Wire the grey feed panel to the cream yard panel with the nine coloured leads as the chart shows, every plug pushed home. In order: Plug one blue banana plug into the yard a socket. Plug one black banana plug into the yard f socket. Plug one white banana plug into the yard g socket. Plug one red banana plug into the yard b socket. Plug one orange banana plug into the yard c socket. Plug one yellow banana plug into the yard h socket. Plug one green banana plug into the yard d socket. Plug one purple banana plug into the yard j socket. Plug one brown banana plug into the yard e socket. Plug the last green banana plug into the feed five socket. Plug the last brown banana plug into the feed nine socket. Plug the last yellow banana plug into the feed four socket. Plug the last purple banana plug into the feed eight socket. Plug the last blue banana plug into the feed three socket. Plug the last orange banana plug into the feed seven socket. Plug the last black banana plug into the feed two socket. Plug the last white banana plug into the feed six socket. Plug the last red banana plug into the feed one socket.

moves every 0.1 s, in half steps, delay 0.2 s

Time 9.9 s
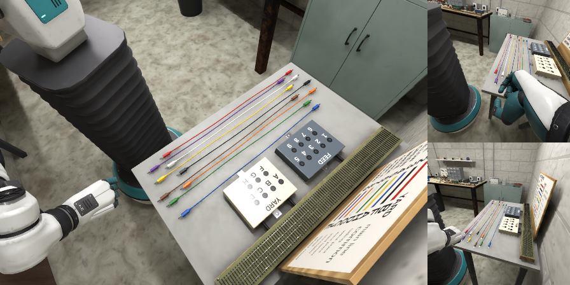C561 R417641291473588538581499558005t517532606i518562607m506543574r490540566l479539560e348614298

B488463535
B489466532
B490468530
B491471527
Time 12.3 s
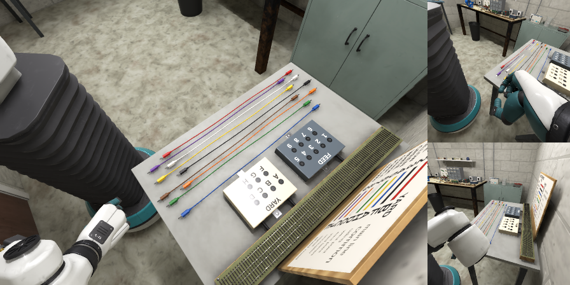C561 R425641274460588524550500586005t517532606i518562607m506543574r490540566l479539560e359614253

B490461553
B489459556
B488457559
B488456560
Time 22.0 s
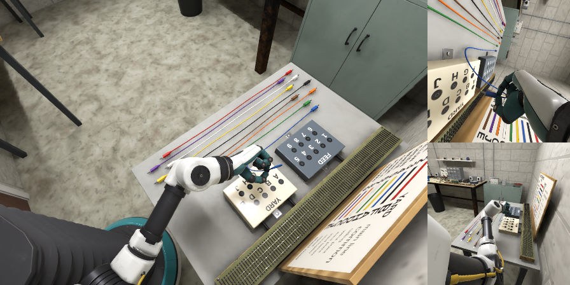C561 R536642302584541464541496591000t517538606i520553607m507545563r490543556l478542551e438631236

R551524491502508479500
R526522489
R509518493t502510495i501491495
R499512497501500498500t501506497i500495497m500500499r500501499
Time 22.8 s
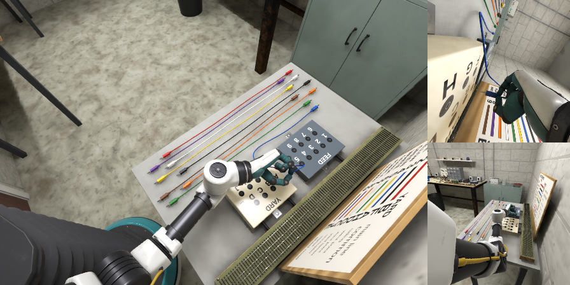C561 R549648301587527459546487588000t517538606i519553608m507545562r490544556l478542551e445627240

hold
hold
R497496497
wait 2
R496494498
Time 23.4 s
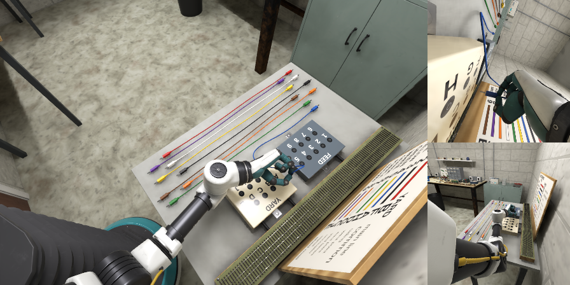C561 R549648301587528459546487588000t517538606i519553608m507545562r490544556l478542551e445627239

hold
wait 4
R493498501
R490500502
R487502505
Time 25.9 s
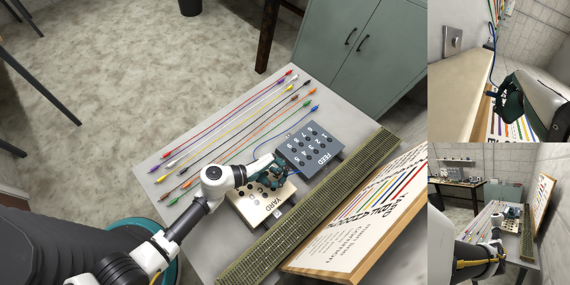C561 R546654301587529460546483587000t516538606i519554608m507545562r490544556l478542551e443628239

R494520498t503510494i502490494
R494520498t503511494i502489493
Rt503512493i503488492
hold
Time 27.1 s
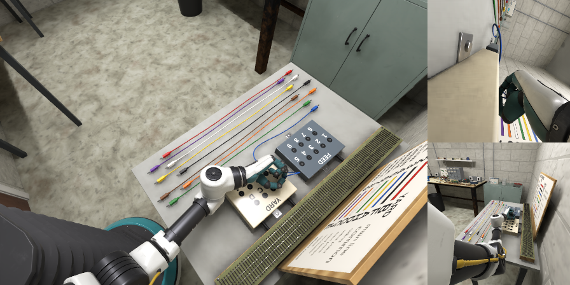C561 R546656301587530460546483587000t516539606i519553607m507545563r490544556l478542551e443628239

Rt502508496i502492496
Rt502509495i502491495
Rt502511494i502489494
R496496498t501509495i499491494m500499501r500499501
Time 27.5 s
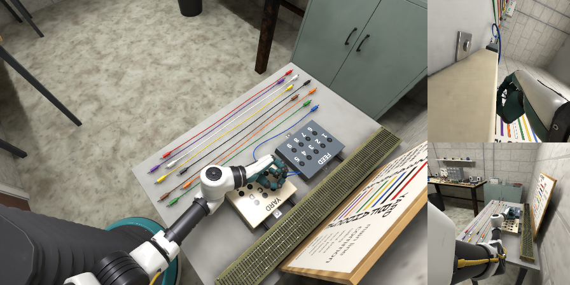C561 R546656301587529460546483587000t518538606i522553608m507545562r490544556l478542551e443628239

R496500498t500503497i498497496m500499505r500498503l500499501
R496498500t500496499i499505499m500500508r500499505l500499504
R496494500t501494500i499508500m500499510r500498506l501498505
R488486502t500494502i498508501r500499504
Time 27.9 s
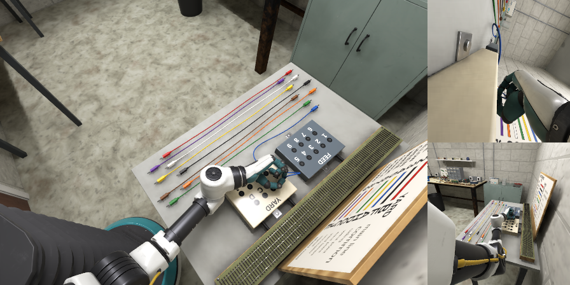C561 R546656301587529460546483587000t517538606i520554607m507544566r490542558l478541552e443628239

R481474505499498502500t500496501m499499505
R454462511500496506500t500499500i499501500r500500502l500500502
R422454519497492516500r500500502
R392460524495486526500r500500502l500500502
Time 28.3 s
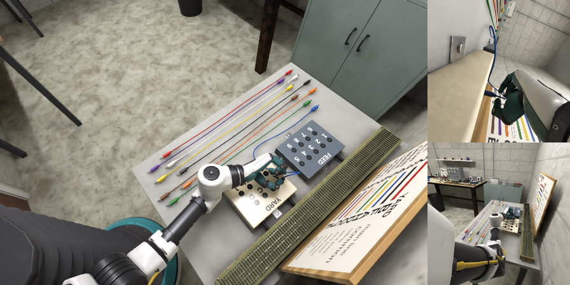C561 R542652302587531461545484588005t517532606i518562608m506543574r490541563l479540556e441630238

R376472526494482534500r500500502l500500502
R374488525493478543500
R377500524492474551500
R386506524490472554500r500499501
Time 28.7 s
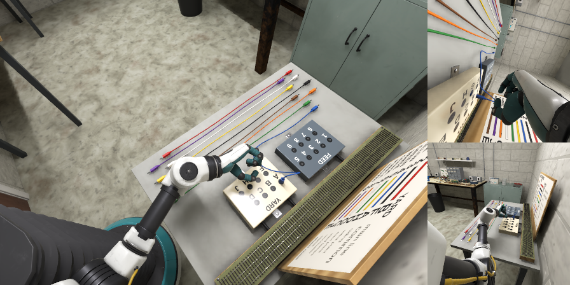C561 R520648307582548470537496593005t517532606i518562608m506543574r490541565l478540559e427636236

R397512522489470558500
R412514519490470559500
R421514517490470561500
R432516512490470561500
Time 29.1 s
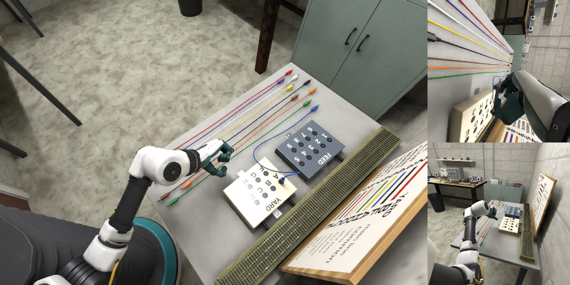C561 R499651312564574481515512598005t518532606i518562608m506543574r490540566l478540559e421637239

R441516512490470561500
R448516511490470561500
R453516508490472561500
R458518508490472559500
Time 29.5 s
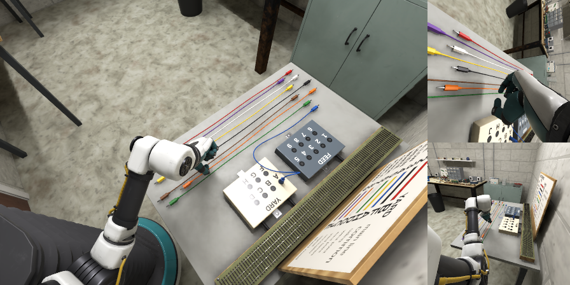C561 R485656315534593486488519597005t518532606i518562608m506543574r490540566l478540559e430634241

R460520507490472559500
R465520507490472561500
R470520505490472561500
R474522504490474559500
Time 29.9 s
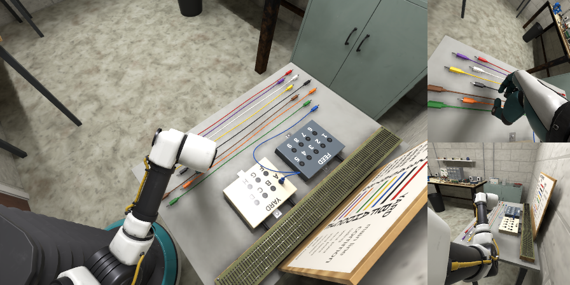C561 R476660317499598483461516591005t518532606i518562608m506543574r490540566l478540559e441628244

R477522503492476551500
R480522502494480541500
R484524502496486529500
R488524502497492518500
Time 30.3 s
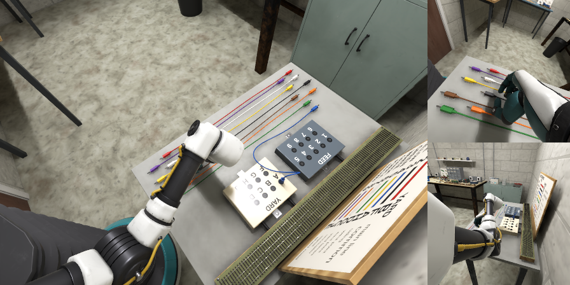C561 R470665317469592474443504582005t518532606i518562608m506543574r490540566l478540559e448619253

R492514499498496510500
R496502498
hold
hold
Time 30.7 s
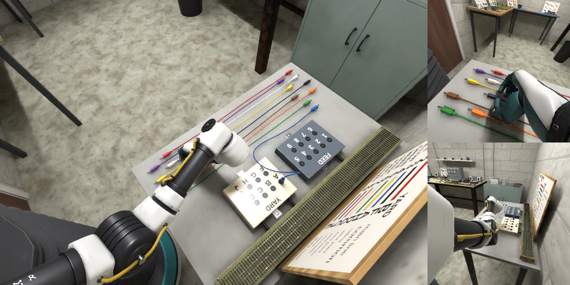C561 R469668317462588471439500579005t518532606i518562608m506543574r490540566l478540559e449616258

hold
hold
hold
R496498498
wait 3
R498508499501500498500
R496518498
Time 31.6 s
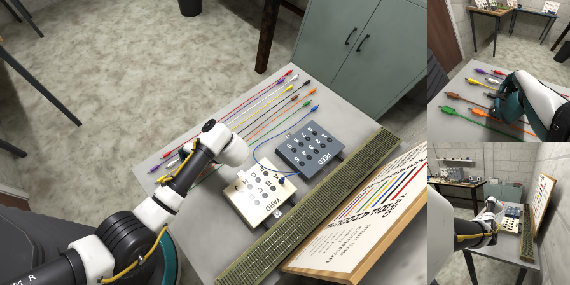C561 R469668317462588472439500580005t518532606i518562608m506543574r490540566l478540559e449616258

R496524498
R496522498
R498518499
R498512499
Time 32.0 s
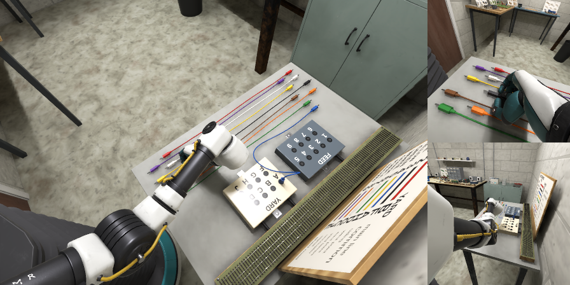C561 R469673317463588472439500580005t518532606i518562608m506543574r490540566l478540559e448615259

R498506499
hold
Rt499500501i500500501
hold
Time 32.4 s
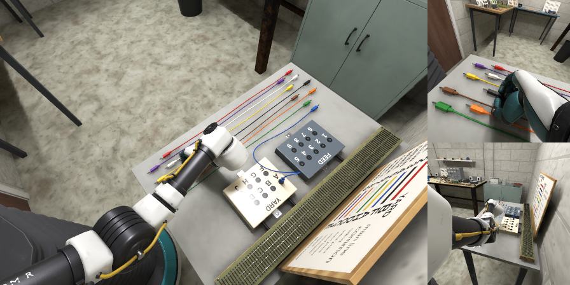C561 R469674317463589472439500579005t519532606i518561607m506543574r490540566l478540559e449614260

R496504498
Rt498500501
Ri499501501
Rt499505501i500496501
Rt499505500
Ri500495500
Ri500495500
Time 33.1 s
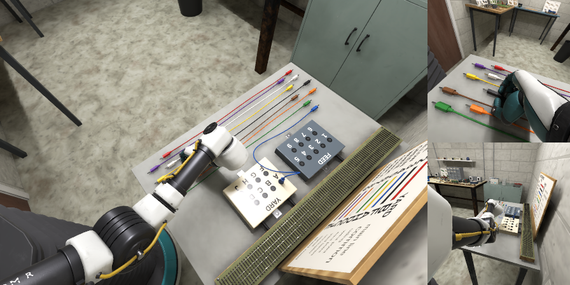C561 R469674318463589472439500580001t519535607i518559608m506543574r490540566l478540559e449615260

Ri500495500
Rt499497500i500499500
Rt500503498i501495498m500500499r500500499l501500499
Rt500508495i502491495m501500497r500500497l501500498
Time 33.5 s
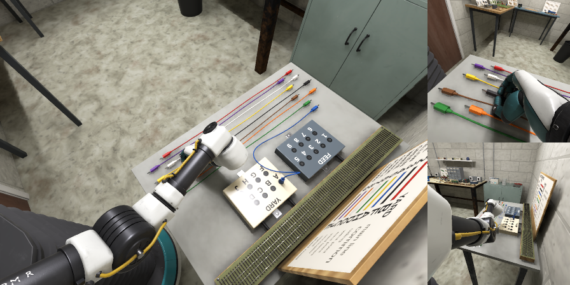C561 R469674318463589472439499580000t518536606i519556608m506543574r490540566l478540559e448614260

Rt500512494i502488494
Rm500500497r500500497l501500497
R496500494m500500497r500500497
R495492496m500500497l501500498
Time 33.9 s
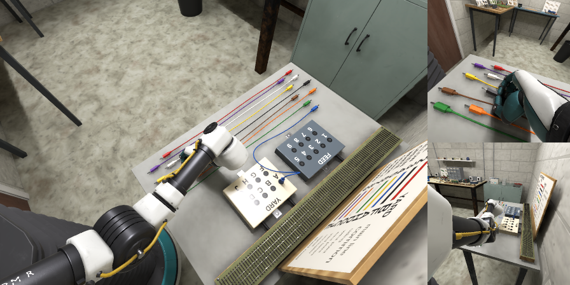C561 R469674318463589472439500580000t518538605i522553606m507543571r490540563l479540557e448615260

R497482497t501510495i499490495m500500497r500500497l500500498
R496468498m500500497r500500497l500500498
R496456498t502507497i499493496m500500497l500500498
R496450498t502504499i501495498m500500497r500501497l500501498
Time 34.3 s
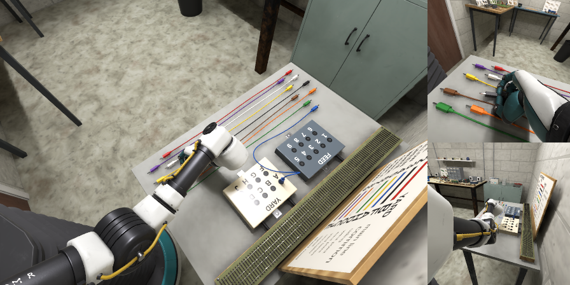C561 R469672317463588472439500580000t516538605i519553607m506543568r490540560l479540554e448616258

R497458497m500500497l500501498
R498474499m500501498
Rt501506497m500501498r500501499l500501499
hold
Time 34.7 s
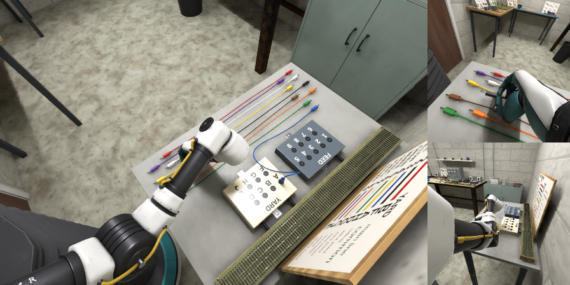C561 R469665317463589472439500580000t517538606i519553608m507543564r490540557l479541552e449617256

hold
Rm500501500r499501499
hold
R499492497501504492500
R499486497503508482500r500502499
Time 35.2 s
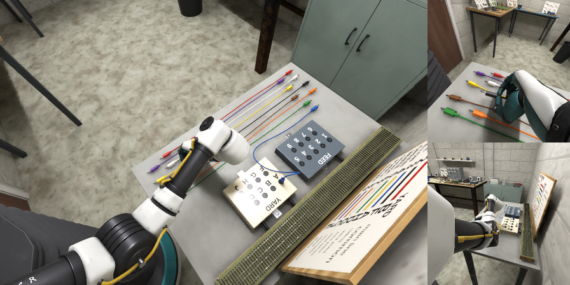C561 R469665317463588472439500580000t517538606i519553608m507545563r490542556l478542551e449617256

R502480496508514466500
R503472497512520455500i501494497
R509468495515524450500
R515468495514526447500t502507496i502493496
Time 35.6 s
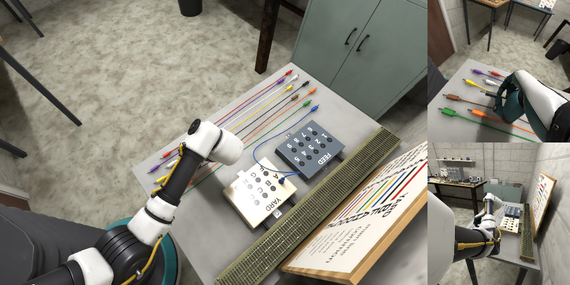C561 R470662317479595479447507585000t517538606i519553608m507545563r490543556l478542551e445624248

R521470496514526445500t502509495i502492495
R525472497513526445500t502510495i502491494
R528472496513526445500t502511494i500490494
R532474496513526445500t502512493i501489493
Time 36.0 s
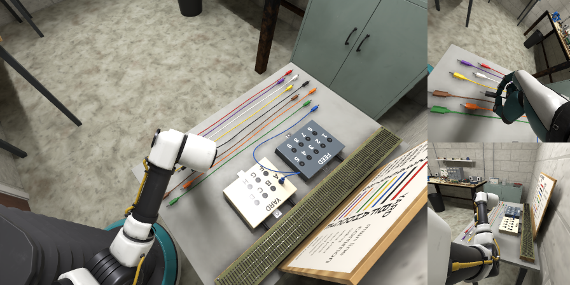C561 R476657317512599489467514594000t517538606i521553608m507545563r490543556l478542551e436631241

R537476494513524445500
R542476494513524445500
R549476492513526445500
R553478492513526445500
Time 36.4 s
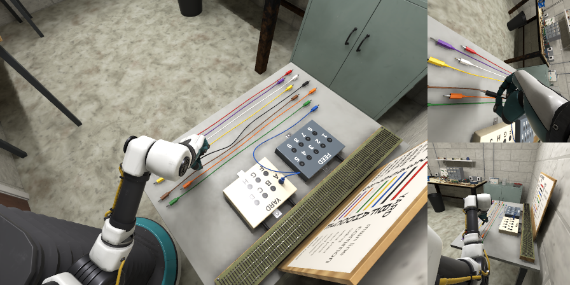C561 R485651316545589493490513599000t517538606i519553607m507545563r490543556l478542551e424636239

R565480490513526445500
R574482490513526445500
R587482489513526445500
R601482488513524445500
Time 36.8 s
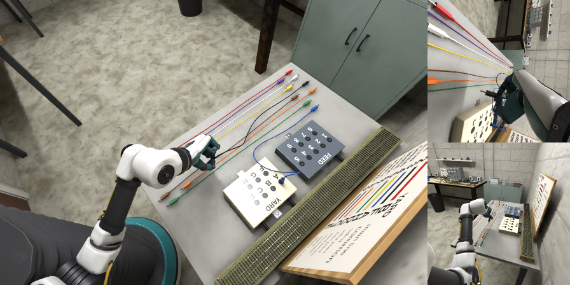C561 R498647314572568489511504599000t517538606i519553607m507545563r490543556l478542551e418638237

R611488488511522448500
R618494487509518454500
R611504488507514464500
R599512487506510474500
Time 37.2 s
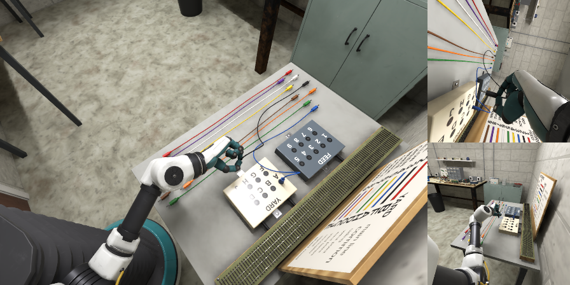C561 R520643311589542481526490596000t517538606i519553607m507545563r490543556l478542551e427636234

R573518487505508483500
R550520489503504488500
R525520493500502494500
R510516498t502508496i502493496m500500499
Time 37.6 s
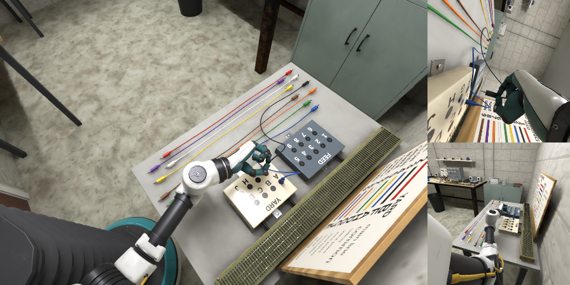C561 R536646309592530477529483594000t517538606i519553607m507545563r490543556l478542551e438632234

R500512500t502505498i501495498
R498506499
R498502499i499495497
R498500499t501506497
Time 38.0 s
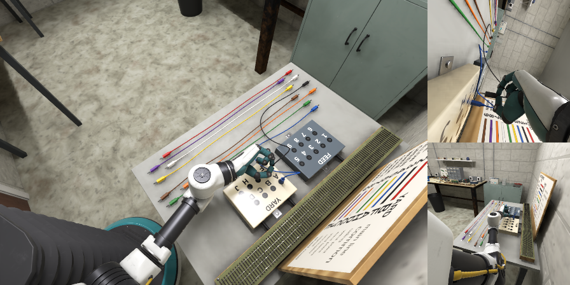C561 R537649309593529476529483594000t517538606i520553608m507545562r490543556l478542551e439631234

hold
hold
hold
hold
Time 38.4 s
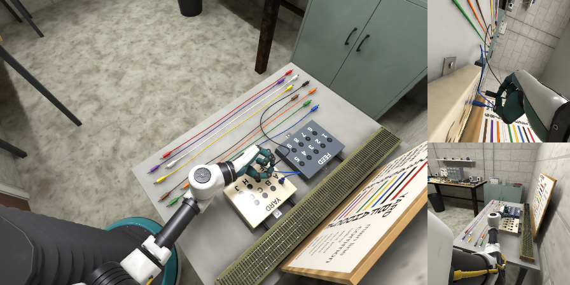C561 R537650309593529476529483594000t517538606i519553608m507545562r490543556l478542551e439631234

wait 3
R497498497
hold
R497498497
R497498497
R497502497
R498504499
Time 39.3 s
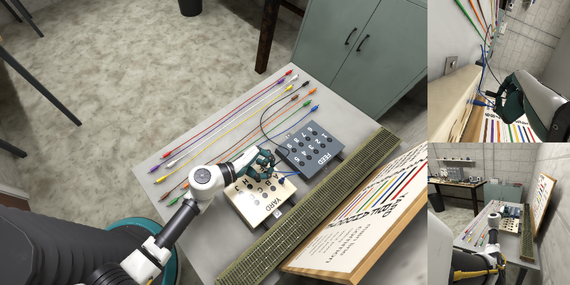C561 R537650308593529476529483594000t517538606i519553608m507545562r490543556l478542551e439631234

R498506499
R497504501
R493502501496500498500
R492500503494502498500
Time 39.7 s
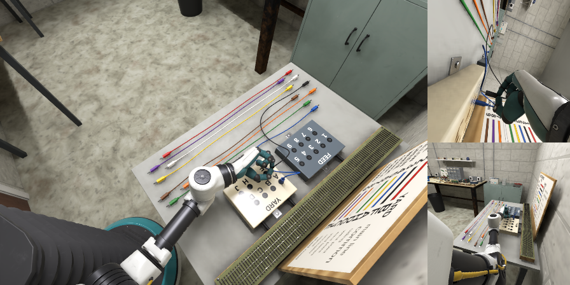C561 R537652308593529476529483594000t517538606i519553608m507545562r490543556l478542551e439631234

hold
R496498500498500499500
hold
hold
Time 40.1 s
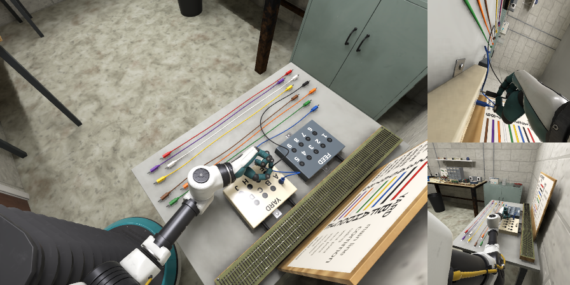C561 R537652309593527475530485594000t516538606i519553608m507545562r490543556l478542551e438631235

hold
R496504498t502507497i501493497m500500501
R496510498t502508496i501492496
R497516497t503509495i502491495
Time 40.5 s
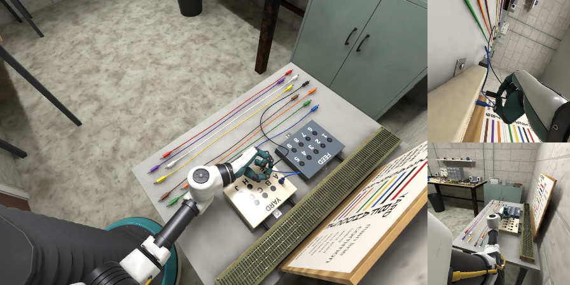C561 R536652308593527475530485594000t516538606i519553608m507545562r490543556l478542551e438631234

R496522494t503511494i502490493
R496528494t503512494i502489493
R496532494t503513493i502487492
R496536494
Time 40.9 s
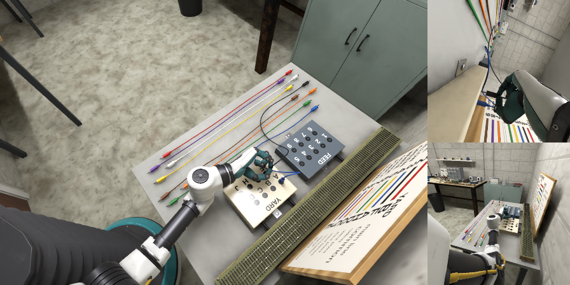C561 R536653308593526475529484594000t516539606i520554608m507545563r490543556l478542551e439631234

R496540494
hold
hold
hold
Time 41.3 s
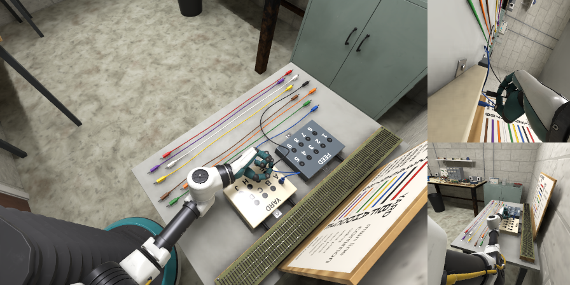C561 R537653308593526476529483594000t515540606i519555609m507545563r490543556l478542551e440631235

R492534494
R490530493
R490528493
R492526494
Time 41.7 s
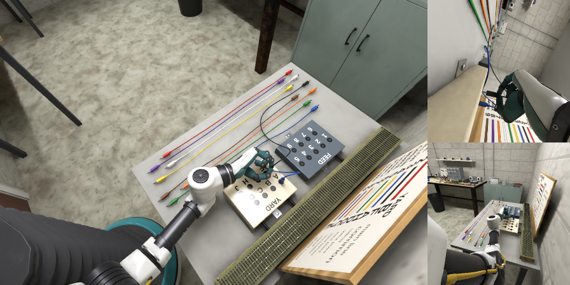C561 R537653308593526476529483594000t515540606i519555609m507545563r490543556l478542551e439631235

hold
R493526497
hold
hold
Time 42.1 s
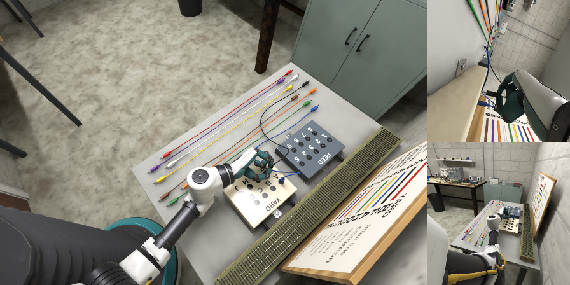C561 R536653308593526476529483594000t515540606i519555609m507545563r490543556l478542551e439631234

R493526495
hold
R492526494
R490528493
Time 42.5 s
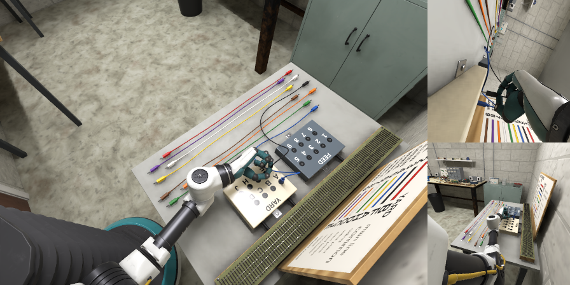C561 R536653308593526476529484594000t516540606i519555609m507545563r490543556l478542551e439631234

R490528492
R496528490
R502528490
R503528493
